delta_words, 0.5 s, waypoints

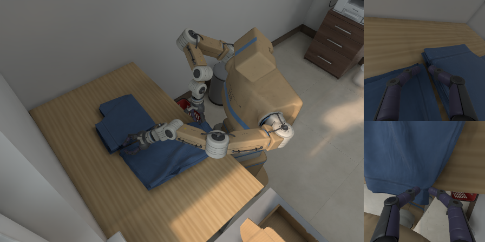R 132 1106 827, 9 99 -11, -62 14 77, 17, tips 0 -17 146, 0 17 147. L -230 1106 651, -81 58 -2, -25 -31 91, 16, tips 0 17 146, 0 -16 147. Base. Camera 1157, 4 80 60, 100 -4 0

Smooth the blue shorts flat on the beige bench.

R up 15 near 1 tipaway 0 close 1t500500500i500499499 L right 5 up 15 near 1 tipaway 0 open 1t500500500i500500500
